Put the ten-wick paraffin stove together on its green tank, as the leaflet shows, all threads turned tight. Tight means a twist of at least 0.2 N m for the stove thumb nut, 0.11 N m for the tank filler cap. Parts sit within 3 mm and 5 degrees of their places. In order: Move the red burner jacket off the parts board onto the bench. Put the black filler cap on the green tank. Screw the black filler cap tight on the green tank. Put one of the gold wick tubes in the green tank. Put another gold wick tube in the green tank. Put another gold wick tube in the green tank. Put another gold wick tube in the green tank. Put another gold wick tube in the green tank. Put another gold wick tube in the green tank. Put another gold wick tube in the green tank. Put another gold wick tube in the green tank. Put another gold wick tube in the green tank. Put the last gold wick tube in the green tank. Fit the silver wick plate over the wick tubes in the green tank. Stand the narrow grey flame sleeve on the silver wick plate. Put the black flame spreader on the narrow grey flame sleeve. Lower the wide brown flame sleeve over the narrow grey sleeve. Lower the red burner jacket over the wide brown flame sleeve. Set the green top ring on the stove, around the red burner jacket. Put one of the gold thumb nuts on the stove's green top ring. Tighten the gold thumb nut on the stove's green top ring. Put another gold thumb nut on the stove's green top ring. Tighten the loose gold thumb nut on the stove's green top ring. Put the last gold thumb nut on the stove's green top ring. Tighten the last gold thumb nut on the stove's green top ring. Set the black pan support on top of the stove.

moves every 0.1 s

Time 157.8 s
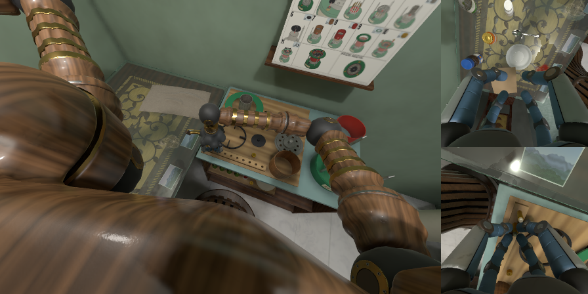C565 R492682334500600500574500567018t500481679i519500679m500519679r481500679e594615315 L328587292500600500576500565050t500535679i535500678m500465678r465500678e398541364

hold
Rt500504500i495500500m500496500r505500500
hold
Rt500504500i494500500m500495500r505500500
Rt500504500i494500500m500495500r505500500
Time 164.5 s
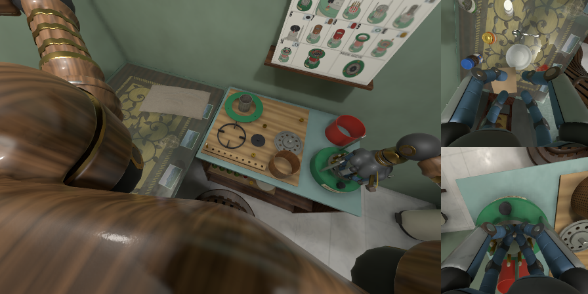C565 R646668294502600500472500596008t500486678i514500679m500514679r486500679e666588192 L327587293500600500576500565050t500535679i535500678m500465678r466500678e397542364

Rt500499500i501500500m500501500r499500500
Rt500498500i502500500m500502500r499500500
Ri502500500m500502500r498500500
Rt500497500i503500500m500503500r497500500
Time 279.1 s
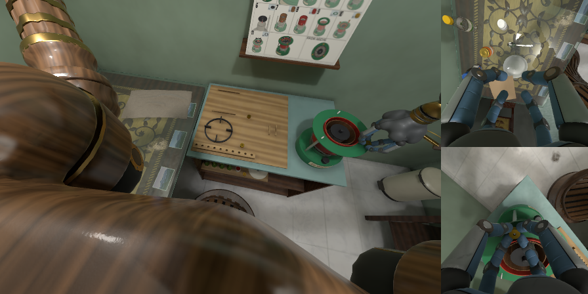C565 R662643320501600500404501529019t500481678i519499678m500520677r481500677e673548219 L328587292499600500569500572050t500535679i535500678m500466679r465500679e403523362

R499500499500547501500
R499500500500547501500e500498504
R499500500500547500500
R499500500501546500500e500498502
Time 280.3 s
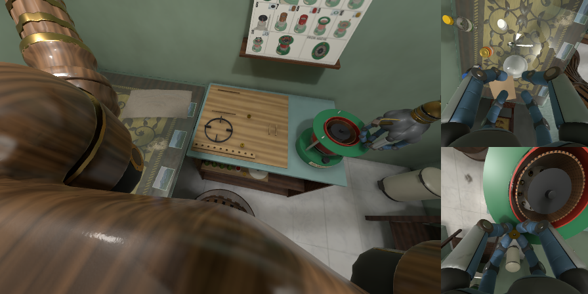C565 R662642320500600500572500570019t500481678i519500678m499520677r480500678e672542221 L328586292499600500569500572050t500535679i535500678m500466679r465500679e404523362

R500500499500546500500e499494504
R500500499501547500500
R500500499501547500500e499495502
R500500499501547500500i482499489m501481489r519500489
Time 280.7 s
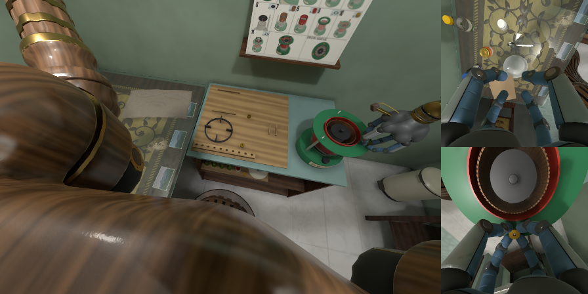C565 R662642320500600500600500506019t500481678i519500678m499520677r480500678e671539221 L328587292499600500569500572050t500535679i535500678m500466679r465500679e404523362

R500500499500547500500e499494504
R500500499500547500500
R500500499500546500500e498492505
R499500499501546500500
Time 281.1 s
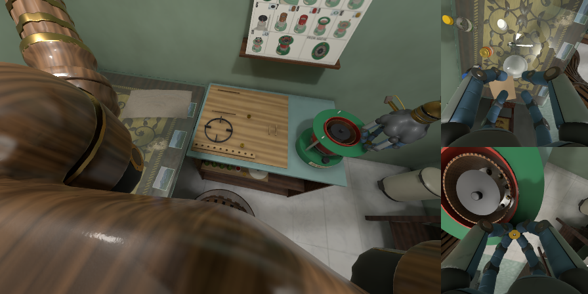C565 R662642320500600500573500432019t500481678i519500677m500520677r480500678e671536222 L328587292499600500569500572050t500535679i535500678m500466679r465500679e404523362

R499500499501546500500e498493504
R500500499500531500500
R500500499500512500500
hold
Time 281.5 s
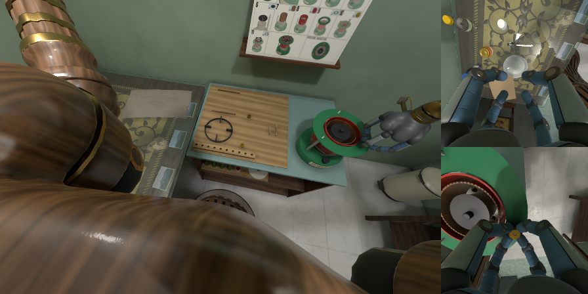C565 R662642320500600500543500410019t500481678i519500678m500520677r480500677e670534223 L328586292499600500569500572050t500535679i535500678m500466679r465500679e404523362

hold
R499496499t500512493i484500491m500484491r516500491
R499492499500496500500t500505498i493500497m500493497r507500497
R500492499500480500500t500499500i500500499m500501500r499500500
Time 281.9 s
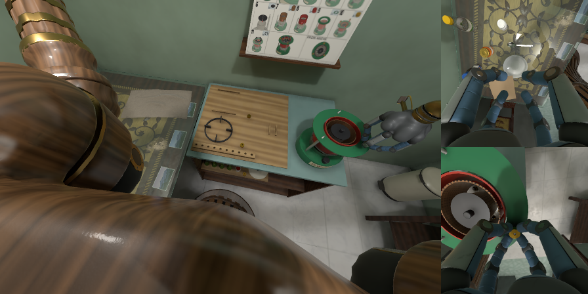C565 R661641320500600500549500413020t500481678i520501678m500521678r480500678e669533222 L327586292499600500569501572050t500535679i535500678m500466679r465500679e403523361

R499493499500462500500i501500500e501503500
R499495499500454500500t500498499i502499499m501501499r499500499e502506500
R500498499500453500500t500498499m501502499r498500499e502508501
R501501499500453500500i502500500
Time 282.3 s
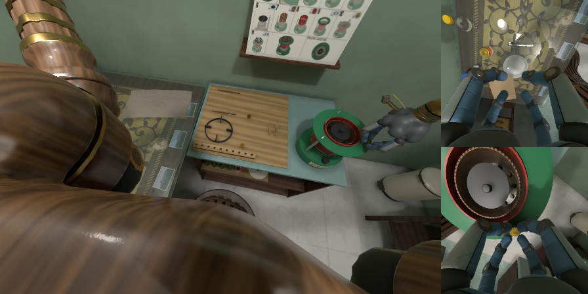C565 R662640320500600500593500464025t500478677i522500677m500522677r478500677e671536221 L328587292499600500569500572050t500535679i535500678m500466679r465500679e404523362

R500500499500453500500t500497501i503500501m500502501r498500501
R500500499500453500500t500497501i503500501m500502501r498500501e502509500
R500500499500454500500r498500501
R499499499500454500500i502500501r498500501e501506502
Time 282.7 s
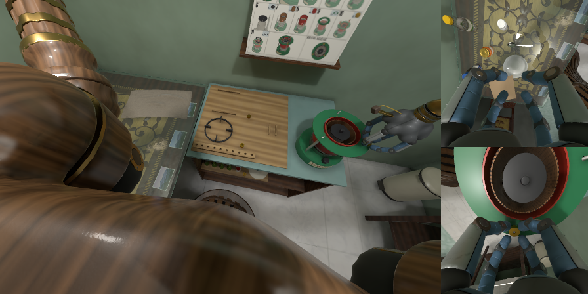C565 R661640320500600500594500534030t500475678i524500678m500525678r476500678e671540220 L328587292499600500569500572050t500535679i535500678m500466679r465500679e403523362

R499499499500453500500m500501501
R500499499500453500500t500499501e501506502
R501500499500453500500
R500500499500453500500e501506502
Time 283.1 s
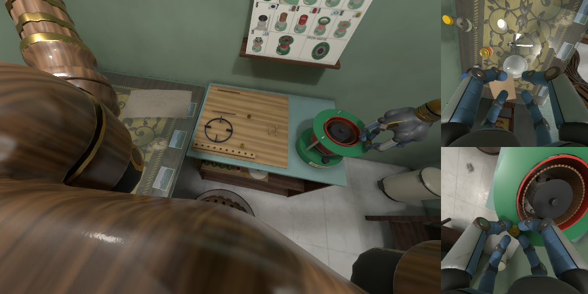C565 R662640320500600500555500583032t500474679i525500679m500526679r475500679e672543219 L328587292499600500569500572050t500535679i535500678m500466679r465500679e404523362

R500500499500454500500
R500499499500454499500e501505502
R500500499500453499500
R499499499500453500500e501505501
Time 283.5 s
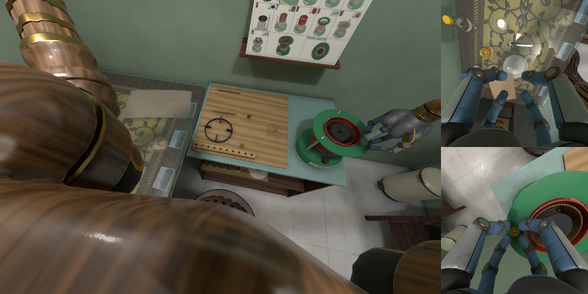C565 R662640320500600500487500599032t500474679i525500679m500526679r475500679e672545219 L328587292499600500569500572050t500535679i535500678m500466679r465500679e403523362

R500500499500454500500
R500500499500454500500e500502503
R500500498500453500500
R500499499500453500500e501505501
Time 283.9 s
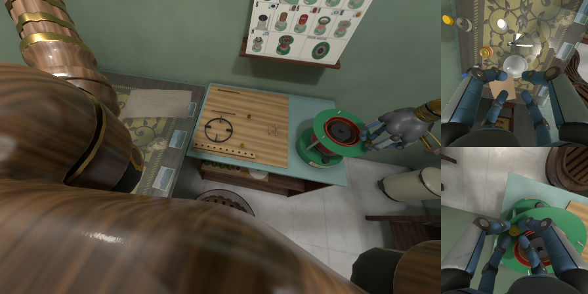C565 R662640320500600500425500566032t500474679i525500679m500526679r475500679e672547219 L328586292499600500569500572050t500535679i535500678m500466679r465500679e403523362

R500499499500453500500
R500499499500453499500e500502503
R499500499500454499500
R499499499500454500500e500502502
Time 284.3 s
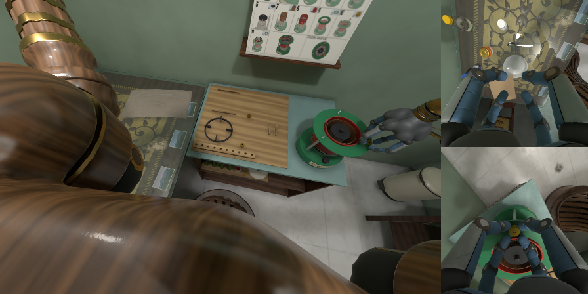C565 R661640320500600500400500491032t500474679i525500679m500526679r475500679e673548218 L328586292499600500569500572050t500535679i535500678m500466679r465500679e404523362

R500499499500453500500
R500500499500453500500e501505500
R500501499500453500500
R500501499500453500500e500502502
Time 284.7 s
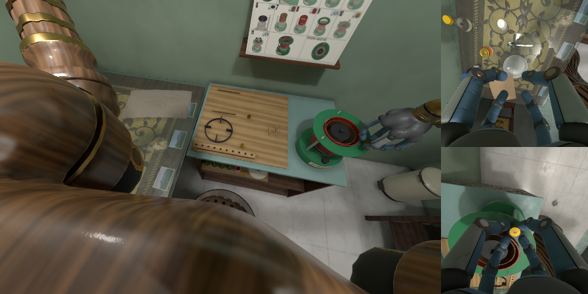C565 R661641320500600500431500427032t500474679i525500679m500526679r475500679e673551218 L328587292499600500569500572050t500535679i535500678m500466679r465500679e403523362

R500501498500454500500
R500500499500454500500e501505500
R500501499500454500500e501505500
R500501499500469500500
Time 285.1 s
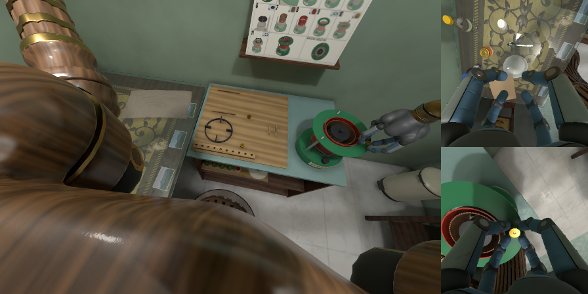C565 R662642320500600500492500400032t500474679i525500679m500526679r475500679e673552218 L328587292499600500569500572050t500535679i535500678m500466679r465500679e403523362

R499501499500489500500
hold
R500499499501500500500
hold
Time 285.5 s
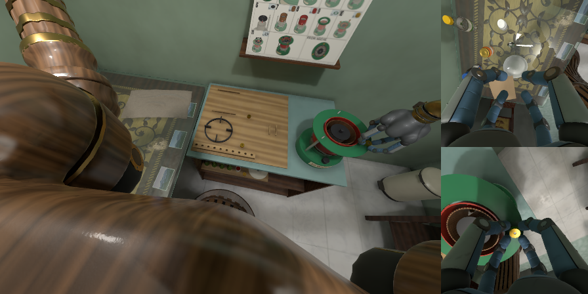C565 R662641320500600500497501400032t500474679i525500679m500526679r475500679e673552218 L328587292499600500569500572050t500535679i535500678m500466679r465500679e403523362

Rt500503500i498500500m500498500r501500500
Rt500506500i495500500m500494500r505500500
R499499498500501500500t500506500
R499499498500516500500t500506500i495500500m500494500r505500500e500497502
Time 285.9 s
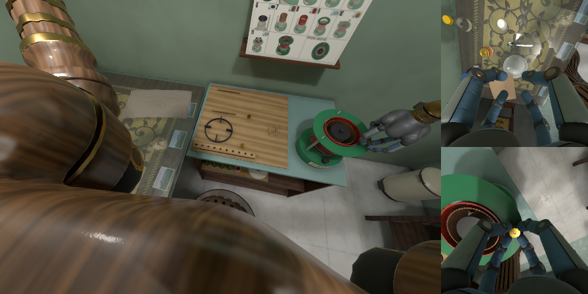C565 R661641320500600501493501400023t500479680i522500679m501521680r479500679e673552217 L328587292499600500569500572050t500535679i535500678m500466679r465500679e403523362

R500499498500535500500t500501499i499500500m499494499r505500500
R500500498500545500500m499499499r503500500e500498503
R500500498500547501500t500512494i485501492m499485492r513500493
R500500499500547500500t500522488i473501483m500474483r525500483e500498503
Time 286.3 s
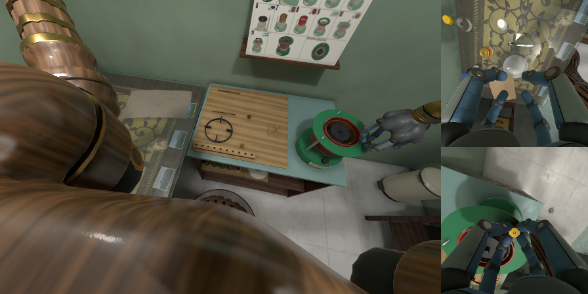C565 R662642320500600500439500421021t500479679i521499679m501520679r480500680e673552217 L328587292499600500569500572050t500535679i535500678m500466679r465500679e403523362

R500500499500547500500t500528483i464501475m500465475r534500475e499494505
R499499498500547500500
R499498498500547500500i466499477r533500477e500498503
R499499498500547500500
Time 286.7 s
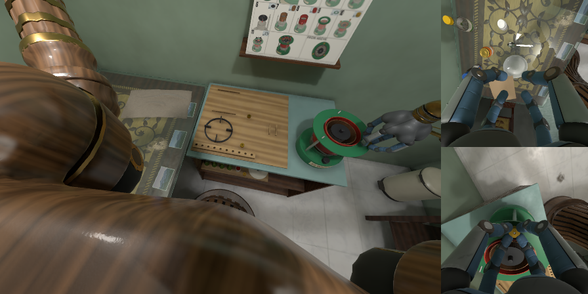C565 R661642320501600500401501490018t500481679i519500678m500519678r481500678e672550218 L327587292499600500569501572050t500535679i535500678m500466679r465500679e403523361

R499499498500547500500t500525484e500498503
R499498498500547500500e499495505
R499499499500547501500
R499499498500547501500e500498503
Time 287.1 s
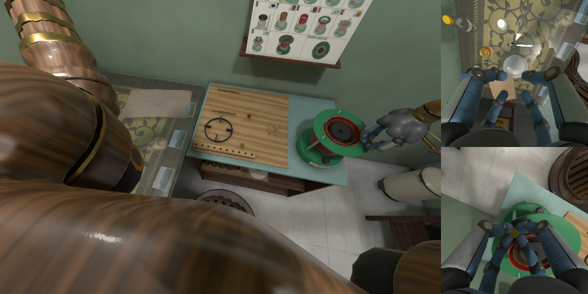C565 R661641320500600500414500551018t500481679i519500678m500519678r481500678e672548218 L327586292499600500569500572050t500535679i535500678m500466679r465500679e403522361

R499498498500546500500
R499499498500546500500e500497503
R499499498500547500500e499495504
R499499498500547500500
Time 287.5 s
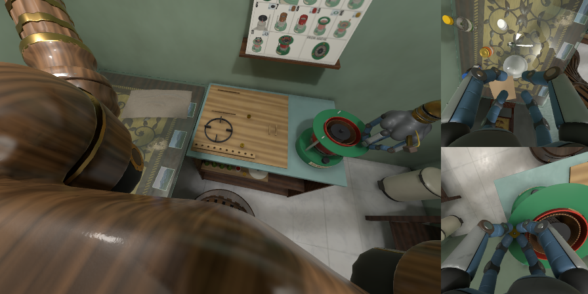C565 R661641320501600500477501597018t500481679i519500678m500519678r481500678e672546219 L327586292499600500569500572050t500535679i535500678m500466679r465500679e403522362

R499498498500547501500e500498501
R499499498500547501500
R499499498500547500500e499494504
R499498498500547500500
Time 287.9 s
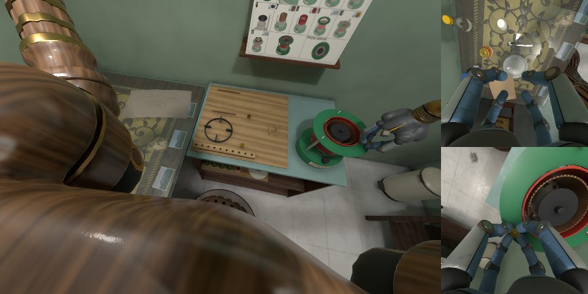C565 R661641320500600500547500588018t500481679i519500678m500519678r481500678e672544219 L327586292499600500569500572050t500535679i535500678m500466679r465500679e403522362

R499499499500547500500e500497503
R499499499500547500500
R499499498501546500500e499495503
R499499498501546500500
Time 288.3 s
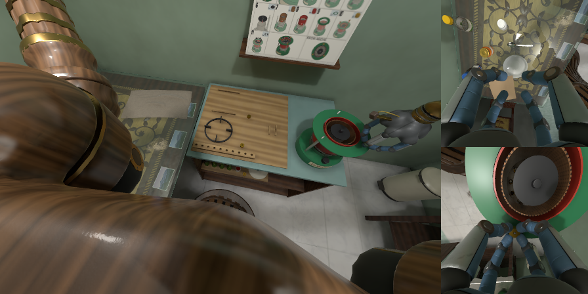C565 R661642320500600500593500536018t500481679i519500678m501519678r482500678e672543220 L327587292499600500569500572050t500535679i535500678m500466679r465500679e403523362

R499499499500547500500e499494503
R499499499500547500500i467498477m501466476r533499476
R499499499500547500500e499494503
R499499499500547500500e498491505
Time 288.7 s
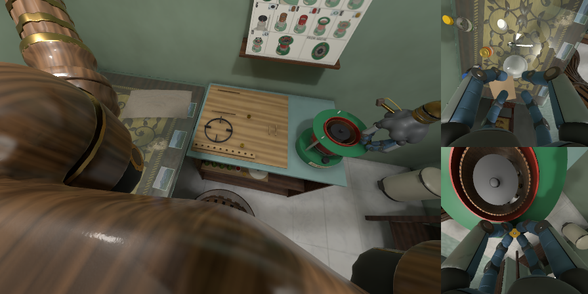C565 R661642320500600500594500465018t500481679i519499678m501519678r482501678e671540220 L327587292499600500569500572050t500535679i535500678m500466679r465500679e403523362

R499499499500547500500
R500499499500546500500e499494503
R500499499500546500500
R500499499500534500500
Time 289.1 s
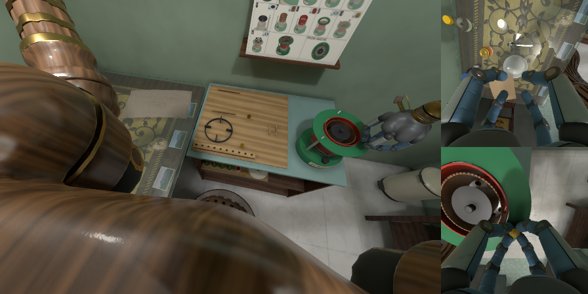C565 R661642320500600500550500413018t500481679i519499678m501519678r482501678e671537221 L328587292499600500569500572050t500535679i535500678m500466679r465500679e403523362

R500499499500515500500e499496503
hold
hold
R500498499500500500500t500524485i468500479m499467478r532498478
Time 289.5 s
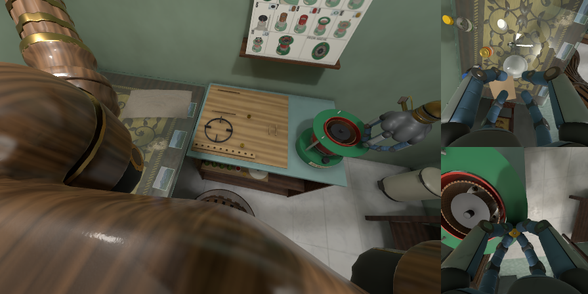C565 R662642320500600500544500410018t500481679i519499678m501519678r482501678e670535222 L328587292499600500569500572050t500535679i535500678m500466679r465500679e403523362

R500497499t500512494i484500491m500483491r516499491
R500495499500497500500t500499500i499500500m501500500r501500500
R500495499500480500500i501500500m501501500r499500500
R499496499500462500500t500499499i501499499m501501499r499501499e502507499
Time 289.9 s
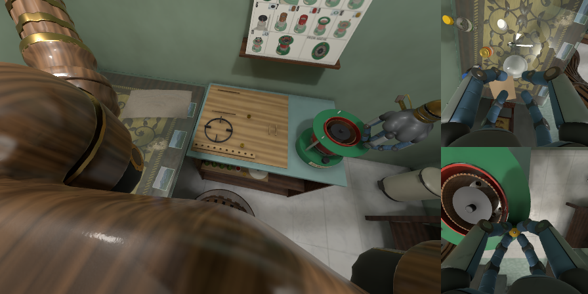C565 R661641320500600500562500421022t500479679i521500679m501521679r479500679e670536221 L327587292499600500569500572050t500535679i535500678m500466679r465500679e403523362

R499497498500454500500t500499499i502499499m500501499r499501499e502507498
R500499499500453500500t500497499i503499499m500503499r497501499
R500501499500453500500t500495500i505500500m499505500r496500500e501507502
R500501499500454500500i503501501r496499501
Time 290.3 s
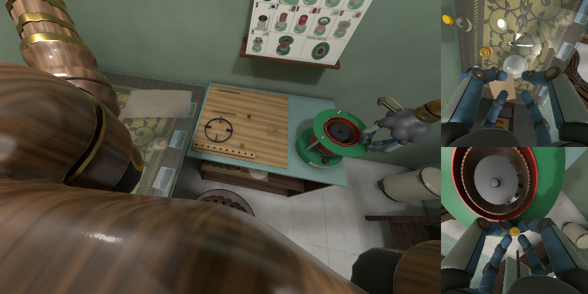C565 R661640320500600500598500482029t500475678i525499678m501524678r477501678e671539220 L328587292499600500569500572050t500535679i535500678m500466679r465500679e403523362

R500499499500454500500 L500499499
R500499499500453500500e502508499
R500500499500453500500r499500500e501504501
R500500499500453500500
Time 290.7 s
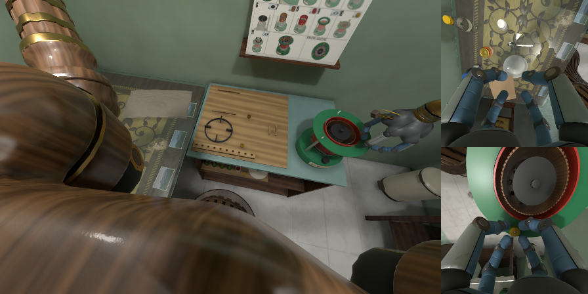C565 R661640320500600500586500551032t500474679i526500679m501526679r475500679e672542220 L328587292499600500569500572050t500535679i535500678m500466679r465500679e403523362

R500499499500453500500e501507501
R500499499500454500500
R500500499500454500500e501505502
R500500499500453500500
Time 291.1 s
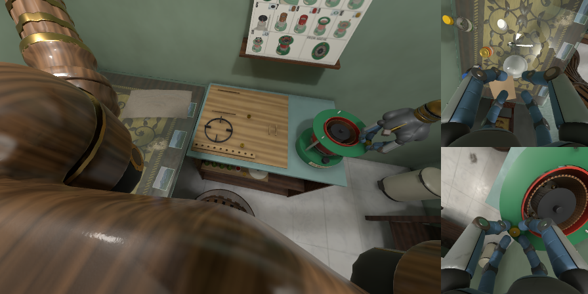C565 R662641320500600500531500595032t500474679i526500679m500526679r475500679e672545219 L328587292499600500569500572050t500535679i535500678m500466679r465500679e403523362

R500499499500453500500e501506501
R499499499500453500500
R499499499500453500500e500502504
R500500499500454500500
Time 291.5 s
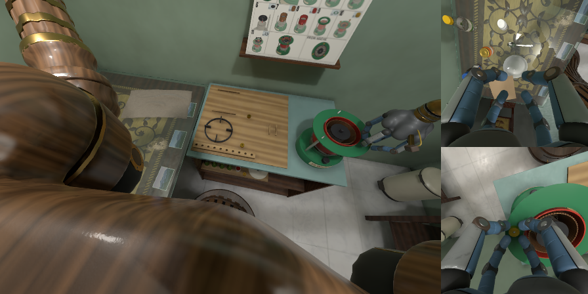C565 R661640320500600500461500592032t500474679i526500679m500526679r475500679e672546219 L328586292499600500569500572050t500535679i535500678m500466679r465500679e403523362

R500499499500454499500
R500500498500453500500e501505501
R500499499500453500500
R500499499500454500500e500501503
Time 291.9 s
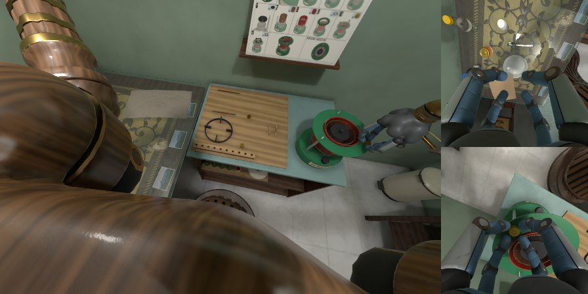C565 R661641320500600500410500544032t500474679i526500679m500526679r475500679e673549218 L328587292499600500569500572050t500535679i535500678m500466679r465500679e403523362

R499500499500454500500
R499499499500453500500e500503502
R500499499500453500500
R500500499500453500500e501505500
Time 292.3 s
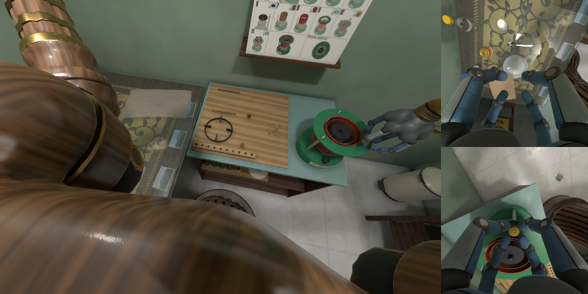C565 R661640320500600499404500473032t500474679i526500679m500526679r475500679e673549218 L328586292499600500569500572050t500535679i535500678m500466679r465500679e404522362

R500501499501453500500e501504500
R500501499501454500500
R500501499500454500500e500502502
R500501499500453500500
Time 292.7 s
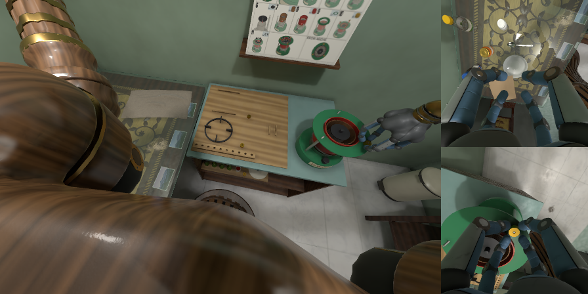C565 R661641320500600500437500422032t500474679i526500679m500526679r475500679e673552218 L328587292499600500569500572050t500535679i535500678m500466679r465500679e403523362

R500500499500453500500e500502502
R500500499500455500500
R500500499501470500500
R500500499501488500500
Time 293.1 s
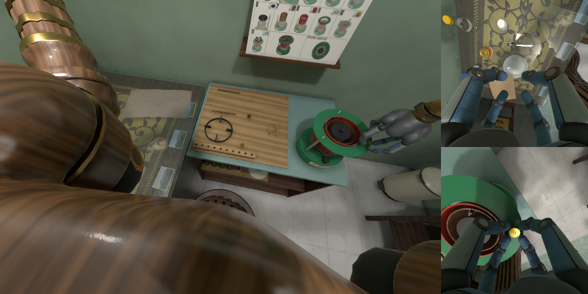C565 R662641320500600500494500400032t500474679i526500679m500526679r475500679e673553217 L328586292499600500569500572050t500535679i535500678m500466679r465500679e404522362

hold
hold
R499500499t500501500i498500500m500499500r501500500
R499500499500504500500t500505500i495500500m500496500r504500500
R499500499500520500500i495500500e500497504
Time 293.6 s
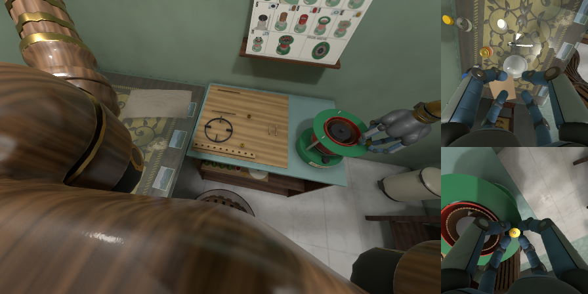C565 R661641320500600500494500400030t500476679i524500679m500525679r476500679e673553217 L328586292499600500569500572050t500535679i535500678m500466679r465500679e404523362

R500499499500538500500t500505500i494500500m500495500r505500500
R500499499500546500500t500499500i499500499m500495500r505500500e500498503
R499500499500547500500t500499500m500495500r505500500
R499499499500547500500t500501500i497501499m499499500r501500500e500498503
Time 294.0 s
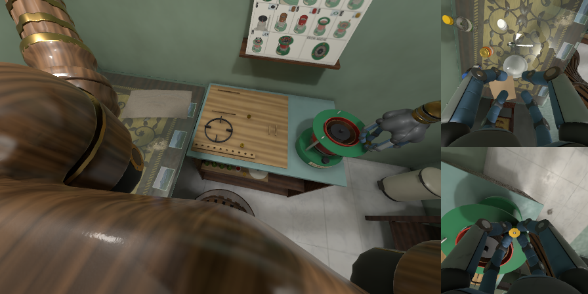C565 R661642320500600500443500418023t500478679i522499679m501521679r480500679e673552218 L328587292499600500569500572050t500535679i535500678m500466679r465500679e403523362

R500499499500547500500t500510496i485501493m499488493r512499493
R500500499499546500500t500519490i472501484m499476484r525499484e500497503
R500500499500546500500t500525484i463500475m500466476r535499475
R500499499500547500500e500497502
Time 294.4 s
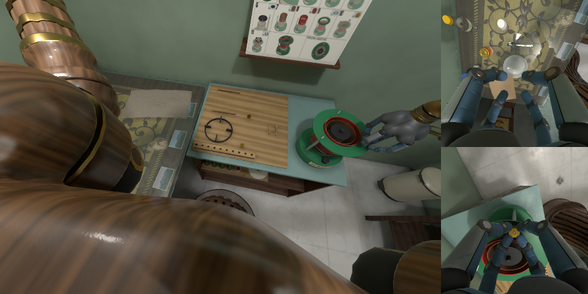C565 R661642320500600500401500484019t500480678i519500679m500518678r481500678e673551218 L328587292499600500569500572050t500535679i535500678m500466679r465500679e403523362

R500499499500547500500m501468478r534500476
R500499499500547500500i466499476e500497503
R500498498500547500500
R499499498500547500500e499494504
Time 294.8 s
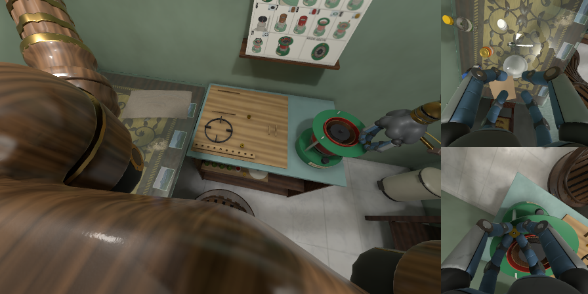C565 R661643320500600500416500554018t500480678i519500678m500518678r481501678e673551218 L328587292499600500569500572050t500535679i535500678m500466679r465500679e403523362

R499499498500547500500
R499498498500547500500
R499499498500547501500e500498502
R499499498500546501500
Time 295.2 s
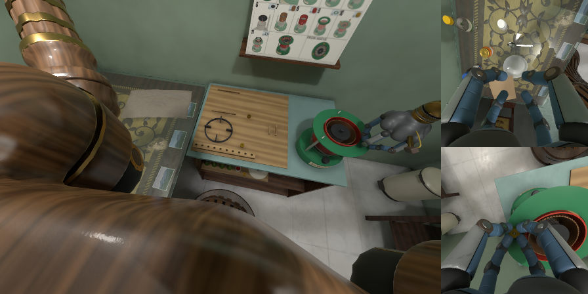C565 R661642320500600500472500596018t500480678i519500678m500518678r481501678e672548218 L327586292499600500569500572050t500535679i535500678m500466679r465500679e403523361

R499499498500546500500e499494504
R499499498500547500500
R499499498500547500500
R499499498500547500500e500497502
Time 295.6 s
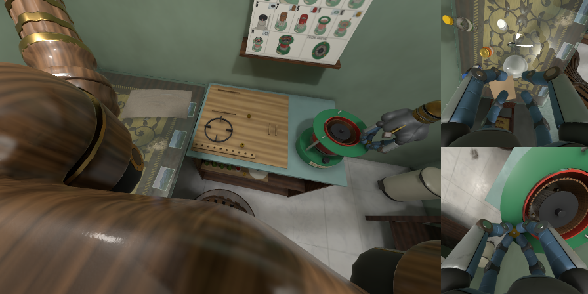C565 R662641320500600500534500594018t500481678i519500678m500518678r481501678e672546219 L328586292499600500569500572050t500535679i535500678m500466679r465500679e403522361

R499499498500547500500e500495503
R498499498500547501500e499494504
R498499498500547501500t499523486i465498476m502468478r534501476
R498499498500547500500
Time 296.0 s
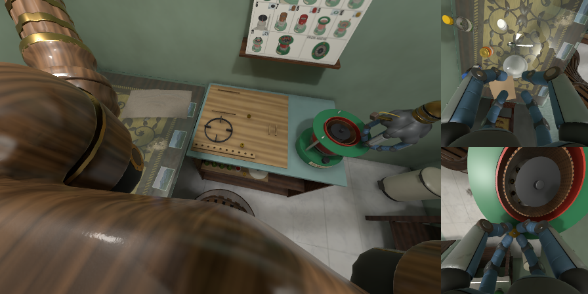C565 R662641320500600500592500540018t500481678i519500678m500519678r481501678e672544219 L328586292499600500569500572050t500535679i535500678m500466679r465500679e403523361

R498499499500547500500e500496503
R498499499500546500500e499492505
R499499499500546500500
R499499499500547500500e499495503
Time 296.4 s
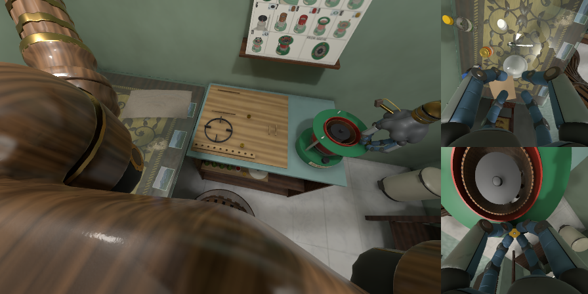C565 R662642320500600500596500470018t500481678i519500678m501518678r482502678e672542220 L328587292499600500569500572050t500535679i535500678m500466679r465500679e403523362

R499499499501547500500
R499499499501547500500e499494503
R499499499500545500500
R499499499500530500500t499523485i464500475m500468478r533499477
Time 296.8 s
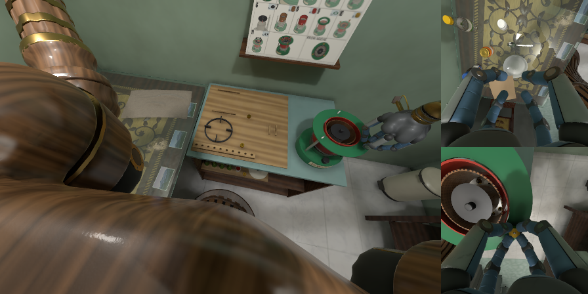C565 R661642320500600500553500415018t500481678i519499679m501518678r482502678e671539221 L328587292499600500569500572050t500535679i535500678m500466679r465500679e403523362

R499499499500512500500
hold
hold
R499497499t499520488i469499479m500473482r529500481
